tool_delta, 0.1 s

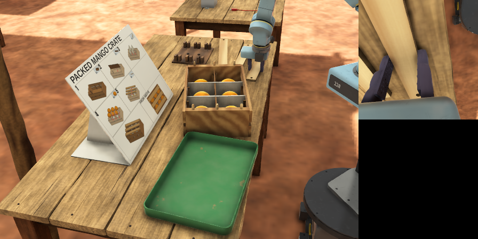R 298 693 1432, 7 99 16, 93 0 -37, 37. Camera 708, -2 54 84, 100 4 0

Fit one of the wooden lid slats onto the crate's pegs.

R501500497500500500463
